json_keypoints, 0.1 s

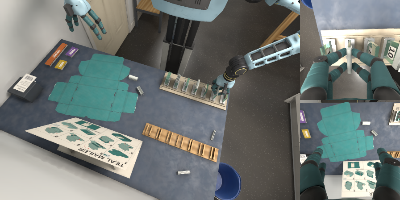R 333 -340 410, 0 0 -100, 0 100 0, 112, tips 19 -66 131, 19 66 131, -19 66 131, -19 -66 131. L 203 314 100, 0 2 -100, -3 -100 -2, 4, tips 18 8 130, 19 -12 130, -19 -11 130, -19 10 130. Base. Camera 736 78 830, -41 -14 -90, -35 94 2
{"right": {"points": [332.9, -340.1, 530.1, 332.7, -405.9, 410.1, 332.7, -274.2, 410.1], "thumb": [18.6, -65.9, 131.1], "index": [18.6, 65.8, 131.2], "middle": [-18.6, 65.7, 131.2], "ring": [-18.6, -65.7, 131.2]}, "left": {"points": [203.1, 312.2, 220.0, 202.8, 302.5, 99.8, 203.6, 326.5, 100.3], "thumb": [18.4, 8.4, 129.8], "index": [18.6, -11.8, 130.2], "middle": [-18.6, -10.7, 130.2], "ring": [-18.6, 9.6, 129.8]}, "base": [0.0, 0.0, 0.000]}

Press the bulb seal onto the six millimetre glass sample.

{"right": {"points": [333.3, -340.1, 530.0, 333.0, -405.9, 410.0, 333.0, -274.2, 410.0], "index": [18.6, 65.7, 131.2]}, "left": {"points": [203.3, 312.1, 219.2, 203.1, 304.3, 99.1, 203.8, 324.3, 99.4], "thumb": [18.5, -16.1, 115.3], "index": [18.6, 26.0, 103.2], "middle": [-18.6, 25.7, 103.7], "ring": [-18.6, -25.2, 104.9]}}
